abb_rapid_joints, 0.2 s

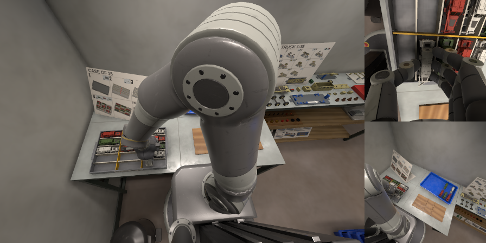R joints -42 13 18 139 -30 31 71, 272 294 69, 12 0 -99, 99 1 12, 21, tips 0 -23 175, 30 22 178, 0 21 178, -30 21 178. Torso joints 695. Base. Head -5 57. Camera 9 151 770, 54 -4 -84, -8 -100 0
MoveAbsJ [-42.0,12.8,17.7,139.2,-30.5,30.9,70.9], vmax, fine, tool0;
g_MoveTo 20.9;
Set_thumb [0.0,-22.8,175.2];
Set_index [30.3,22.1,177.7];
Set_middle [0.0,21.5,178.2];
Set_ring [-30.3,21.0,177.9];
Set_torso [694.9];
Set_base [0.0,0.0,0.0];
Set_head [-4.6,57.4];

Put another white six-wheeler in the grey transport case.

MoveAbsJ [-43.3,14.8,16.4,139.6,-32.5,28.3,74.2], vmax, fine, tool0;
g_MoveTo 6.4;
Set_thumb [0.0,-4.9,168.2];
Set_index [30.3,13.2,174.9];
Set_middle [0.0,10.7,175.0];
Set_ring [-30.3,11.1,174.8];
